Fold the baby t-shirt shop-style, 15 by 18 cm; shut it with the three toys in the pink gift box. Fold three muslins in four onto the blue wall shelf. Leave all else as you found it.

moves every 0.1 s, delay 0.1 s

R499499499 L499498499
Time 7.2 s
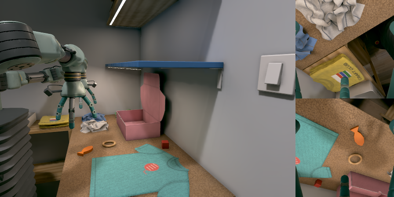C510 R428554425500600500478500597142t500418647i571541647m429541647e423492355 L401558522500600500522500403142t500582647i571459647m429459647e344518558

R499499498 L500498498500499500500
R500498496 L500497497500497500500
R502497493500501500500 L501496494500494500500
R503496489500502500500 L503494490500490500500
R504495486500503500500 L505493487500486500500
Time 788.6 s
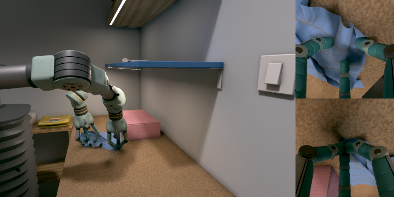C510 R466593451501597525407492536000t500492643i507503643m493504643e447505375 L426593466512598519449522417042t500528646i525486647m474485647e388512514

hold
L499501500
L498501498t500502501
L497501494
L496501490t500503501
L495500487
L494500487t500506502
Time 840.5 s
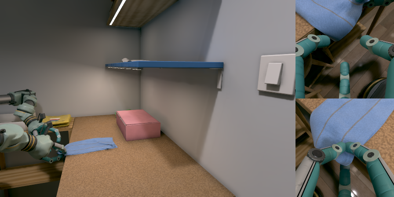C510 R406595437537557573564541435000t500495648i505504649m490506647e381540327 L382597460572558462486459410055t500536647i531482647m469482647e304553542

Rt500525483
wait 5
R496498498
R493498497
R492498497
R492499497
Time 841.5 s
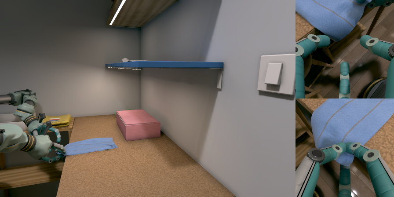C510 R405595437537557573564541435000t500495647i504504648m491506647e380540327 L382597460572558462486459410055t500536647i531482647m469482647e304553542

R492499497
R492499497
hold
hold
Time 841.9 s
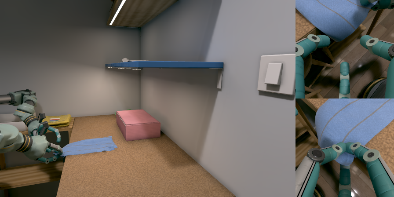C510 R402595436538557573564541435000t500495647i504504648m491506647e380541326 L382597460572558462486459410055t500536647i531482647m469482647e304553542

R499498500
hold
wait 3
R499498500t500522485i472482475m527484479
R499498501t500512492i484489487m517489489
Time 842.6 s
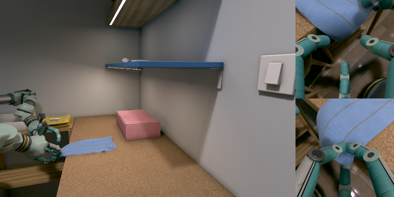C510 R402595436537557573564541435000t500495647i504504648m491506647e380541325 L382597460572558462486459410055t500536647i531482647m469482647e304553542

R500497502t500497498i501499496m503498498
Rt500492500i507503499m498501500
Rt500492500i507504499m497502500
R499498501t500491500i509505499m495503500
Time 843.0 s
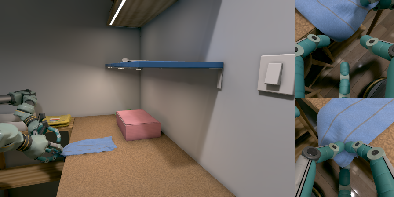C510 R402594437537557573564541435005t500490646i508505646m490505646e380541326 L382597460572558462486459410055t500536647i531482647m469482647e304553542

Rt500496500i505503500
Rm498501500
Rt500498500i502501501m497502500
R498499500
Rt500496500i504502500m496502500
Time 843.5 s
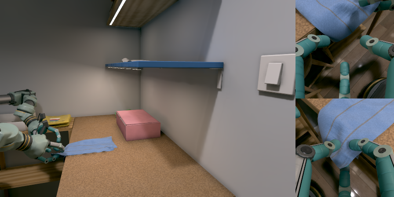C510 R402594437537557573564541435017t500484647i514508646m486508646e380540326 L382597460572558462486459410055t500536647i531482647m469482647e304553542

R497500500i503502500
R497500500t500495500i505503500m496503500
R496500500i503502500
Rt500495500i504502500m495503500
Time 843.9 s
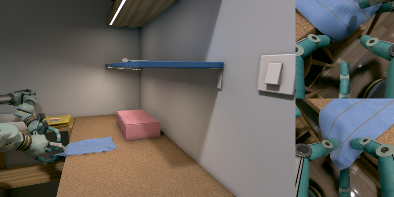C510 R402595437537557573564541435025t500479647i518510646m482510646e380541326 L382597460572558462486459410055t500536647i531482647m469482647e304553542

R497500499i503502500
R497500499t500495500i505503500m495502500
R497501499
R498500500t500495500i505503500m496502500
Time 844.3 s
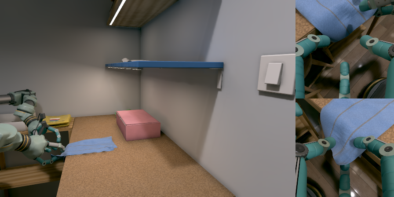C510 R401595437537557573564541435036t500474647i522513646m478513646e381541326 L382597460572558462486459410055t500536647i531482647m469482647e304553542

R498500501
R498500501t500495500i504502500m496503500
R499501501
R499501501t500495500i504502500m495503500
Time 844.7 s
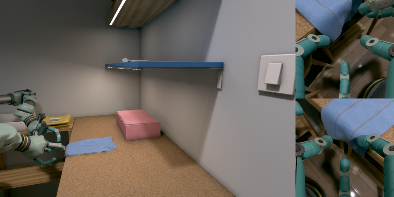C510 R400596437538557573564541435048t500468647i528516647m473516646e381542327 L382597460572558462486459410055t500536647i531482647m469482647e304553542

R499501501
R499501501t500495500i505503500m495503500e501498504
R499502501e501499504
Rt500495500i505503500m496502500
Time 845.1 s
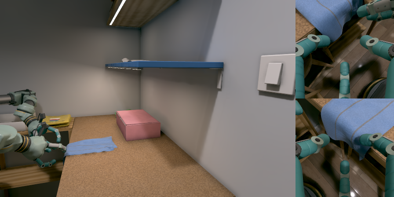C510 R400596438537557573564541435056t500463647i531518647m469518646e381542327 L382597460572558462486459410055t500536647i531482647m469482647e304553542

R499501501t500497500i503502500
R499501501t500495500i504502500m496502500
R498502501t500497500i503502500
R498501501t500495500i505503500m495503500
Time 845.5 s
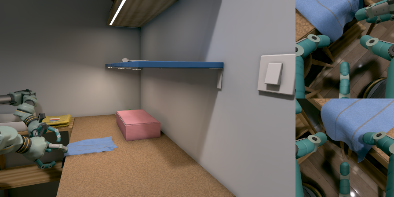C510 R400598438537557573564541435066t500459647i536520647m465520646e381543328 L382597460572558462486459410055t500536647i531482647m469482647e304553542

R499501501
R499501502t500495500i505503500m495503500
R499501502t500496500
R500501502t500494500i505503500m494503500
